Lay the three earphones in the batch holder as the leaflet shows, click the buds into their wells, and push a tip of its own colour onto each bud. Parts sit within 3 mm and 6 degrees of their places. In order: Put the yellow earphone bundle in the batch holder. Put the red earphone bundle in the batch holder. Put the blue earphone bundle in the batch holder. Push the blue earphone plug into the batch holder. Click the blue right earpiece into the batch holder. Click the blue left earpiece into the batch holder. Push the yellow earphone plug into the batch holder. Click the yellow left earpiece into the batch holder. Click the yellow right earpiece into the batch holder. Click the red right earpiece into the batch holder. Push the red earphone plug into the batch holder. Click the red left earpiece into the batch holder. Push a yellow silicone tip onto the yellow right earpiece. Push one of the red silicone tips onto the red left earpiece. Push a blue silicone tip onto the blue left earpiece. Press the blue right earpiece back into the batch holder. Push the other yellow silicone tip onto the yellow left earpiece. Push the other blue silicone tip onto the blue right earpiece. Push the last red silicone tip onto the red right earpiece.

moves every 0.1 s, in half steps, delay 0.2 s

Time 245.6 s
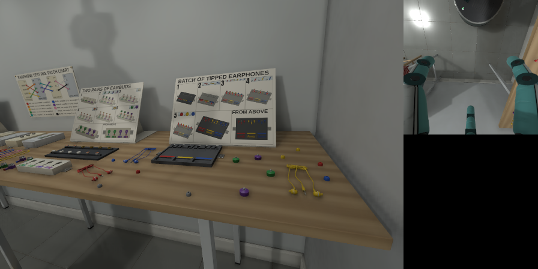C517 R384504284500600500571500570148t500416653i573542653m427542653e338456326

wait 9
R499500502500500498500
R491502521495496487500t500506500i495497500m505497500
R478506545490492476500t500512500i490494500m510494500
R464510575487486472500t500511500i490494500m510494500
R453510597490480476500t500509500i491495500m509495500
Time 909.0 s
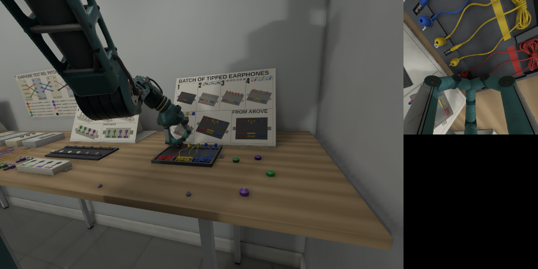C517 R469558414505598517402508480000t500492635i507504637m493504636e455502335

R483468473494500501500t500497500i502501499m499501500
R470470456488500503500t500493501i506503500m496502500
R460486442483500504500t500493501i506504500m495503500
R460496440481500505500
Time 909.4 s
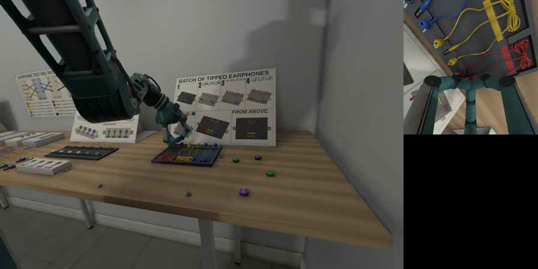C517 R467555411505599516402508480001t500491636i508504637m493504636e455504333

R464498447483500506500t500499500i502501500
R473498459487500505500t500501500
R480498470490500502500i499499500
R490498484t500501500m501500500
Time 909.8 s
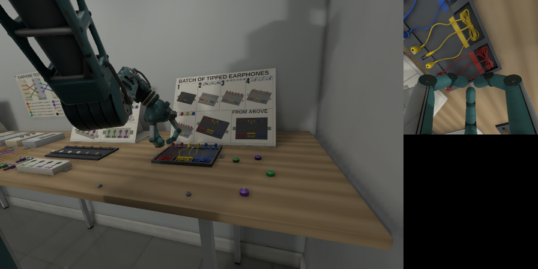C517 R459553400501600504402502480013t500485637i513508637m488507636e453506329

hold
Rt500501500
hold
Rt500501500i499499500
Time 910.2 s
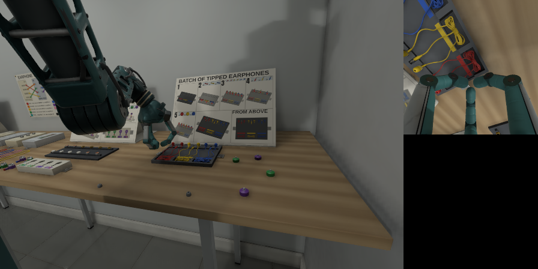C517 R457553395500600500402500480011t500486637i512507637m488507636e452507328

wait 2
R519516485483500506500t500494500i505503500m495503500
R534534473470500510500t500489500i509505500m491505500
R529542478475500508500
R512538491t500495500
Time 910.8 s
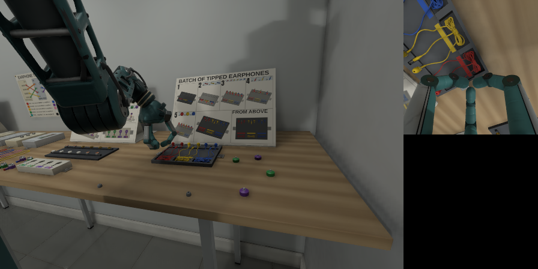C517 R458554394499600496402498480011t500486637i512507637m488507636e453506329

R503524497
R500508498
hold
hold
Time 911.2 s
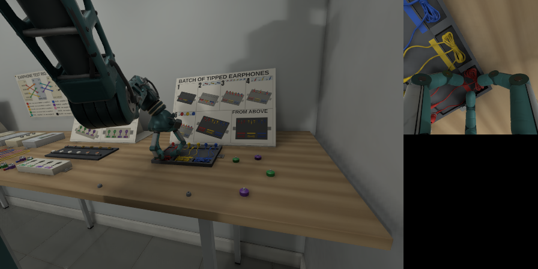C517 R462561391495599485402492480029t500477636i520511637m481511636e455505331

R500502500m499501501
hold
hold
R500502500500498500500
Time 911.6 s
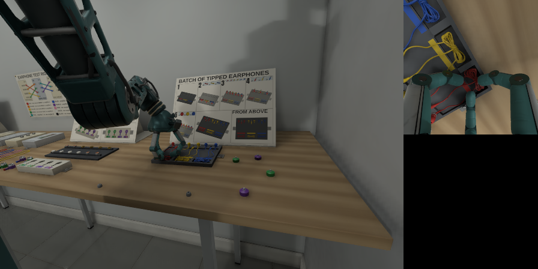C517 R462561391495599485402492480030t500477636i520512637m480511636e455506330

R500502502500496500500m498501502
R501502504500496500500
R501502504500496500500
hold
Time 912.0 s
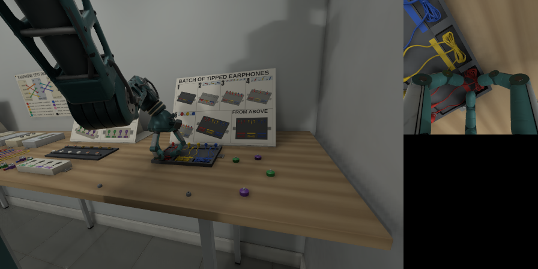C517 R462561391495599485403492478029t500477636i520512637m481511636e455506330

Rm497502502
hold
hold
R500502502500498498500
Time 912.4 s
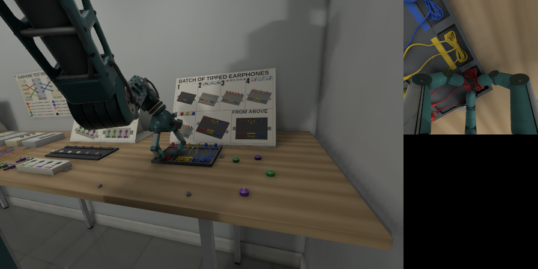C517 R462561391495599486403492477029t500477636i520512637m480511636e455506330

R500502502498496499500
R500502502498496500500
R501502504500496500500m496502502
hold
hold
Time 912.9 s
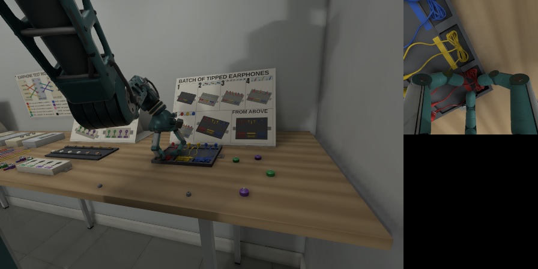C517 R462561391495599485404492475030t500477636i520512637m480511636e455506330

R498502500
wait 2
R498500500
R498496500
R498492500
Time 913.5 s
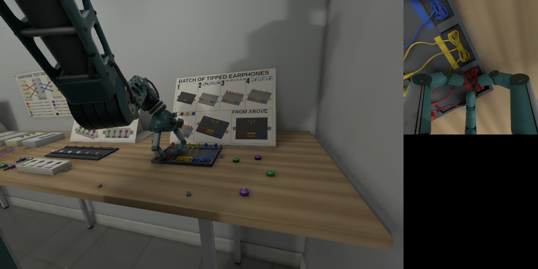C517 R462561392496599485404492474030t500477636i520512637m480512636e455506330

R500488500
R500490500m501499500
Rm502499499
Rm503499499
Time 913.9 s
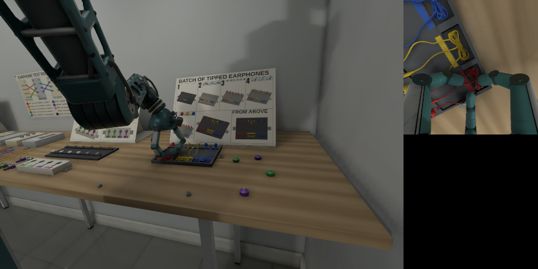C517 R462559392496599485404492474032t500477636i520512637m477513638e455506330

Rm502499499
R501496504t500503500i497499500m503498499
R503480512t500508500i493496500m508496499
R506466525504502499500t500501499i498499499m502499498
R511470549510504498500t500505497i492496495m508495495
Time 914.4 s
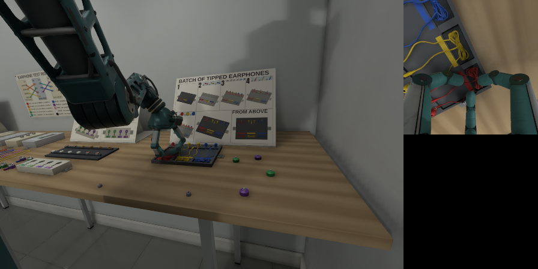C517 R462559392496599485404492474030t500477637i520511637m480512637e455505331

R515486566515506496500t500502500i497498500m503498500
R514496569517506496500
R514498561515506496500t500502502i498499503m502499503
R511496549512504497500t500504501i498499501m502499501
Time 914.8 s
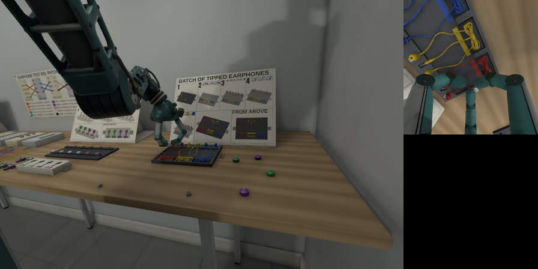C517 R464554401497600491403495476015t500483635i513507634m487508634e455501337

R509498535508504498500t500505497i493496495m507496495
R504498517t500502500i499500500m501499500
hold
hold
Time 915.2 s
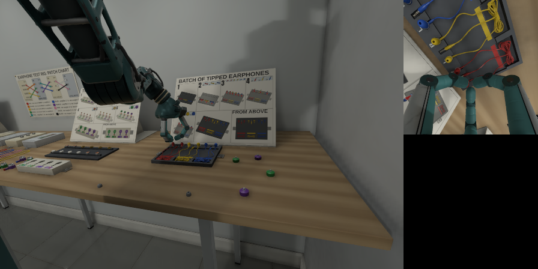C517 R466554412499600499402499479008t500487636i510506636m489506636e455496343

hold
hold
R492520494517500494500t500503500i497498500m502499500
R484538487530500490500t500505500i495497500m504498500
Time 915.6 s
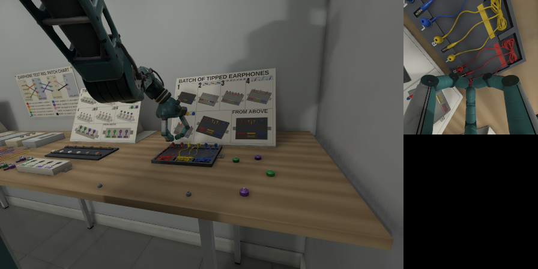C517 R467553413500600500402500480008t500487637i511506637m489506636e455495343

R488542485527500491500t500505500m504497500
R494530491t500505500i495497500m504497500
R505518497504500499500t500501499i498499499m501499499
R515510496t500504497i494496495m506497496
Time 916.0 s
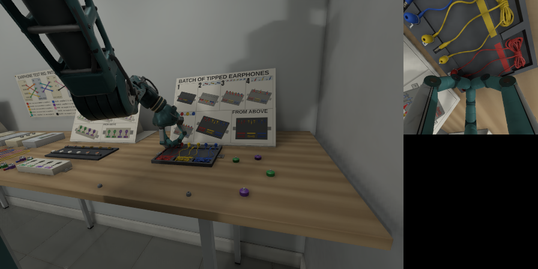C517 R465559411505599515402507480001t500491637i507504637m492505637e454503334

R521506495500500500500t500509493i487492488m513493489
R521504495t500513490i481489482m518489483
R518498497t500513489i480488481m519489482
R513492501t500513489
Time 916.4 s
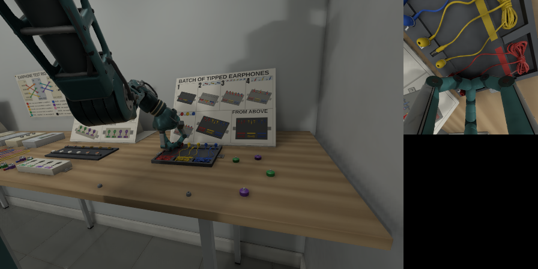C517 R466561410505598517402509480000t500494636i507504637m493504636e454505332

hold
R500496502
R500498500
Rt500512491i482490484m517490485
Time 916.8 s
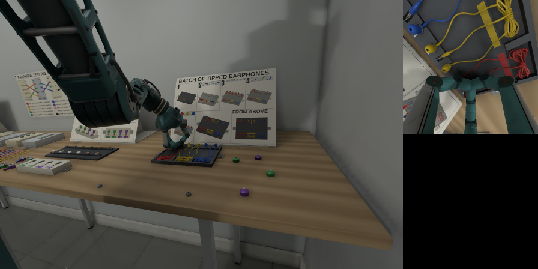C517 R468560410505598517402509480000t500494636i506503636m494504636e455505331

Rt500508494i487493489m512493490
Rt500504497i493496494m507496495
Rt500500499i498499498m502499498
R500482492t500496500i501501499m498501499
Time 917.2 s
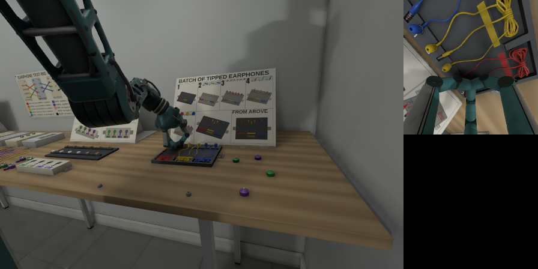C517 R468560410505598517402508480000t500494636i506503637m494504636e455505331

R502452475496500501500t500486502i511506501m489507501
R501440446490500502500t500477502i521512501m480512501
R503446415485500504500t500477502i521512501m479512502
R502458402481500507500t500486500
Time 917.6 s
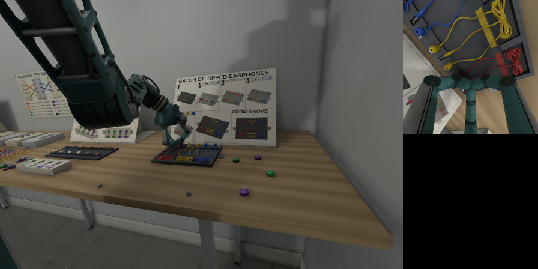C517 R468555408505599516402508480005t500488636i509505637m491505636e455506330

R501464407481500507500
R501472423485500504500m498501500
R502478442488500503500
R501488463
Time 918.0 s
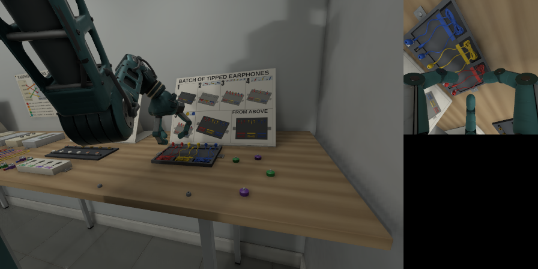C517 R468545390501600505402502480051t500466638i529517638m471517638e457511321

R500496484t500501500i499500500
Rm501500500
hold
hold
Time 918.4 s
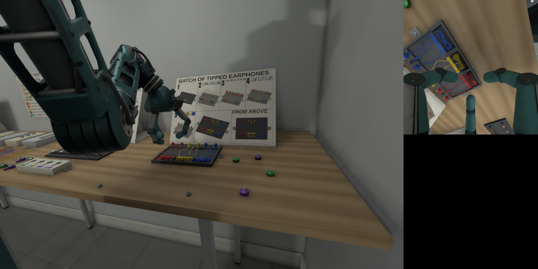C517 R468542381500600501402500480052t500466638i530517638m470517638e457512317

hold
hold
hold
hold
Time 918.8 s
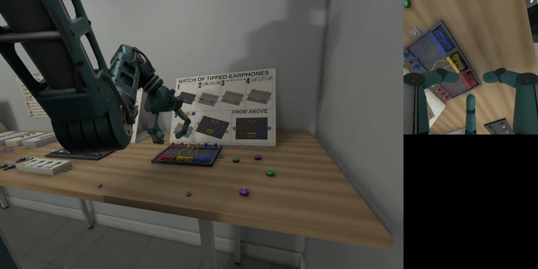C517 R468542381500600500402500480050t500467638i529517638m471517638e457512318

hold
hold
hold
hold
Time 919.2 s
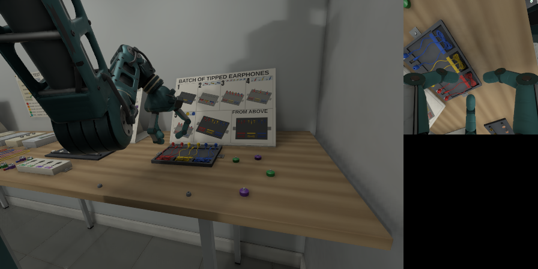C517 R468542381500600500402500480050t500467638i529517638m471517638e457512318

hold
hold
hold
hold
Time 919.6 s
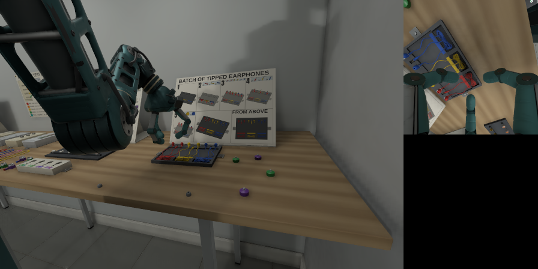C517 R468542381500600500402500480050t500467638i529517638m471517638e457512318

done
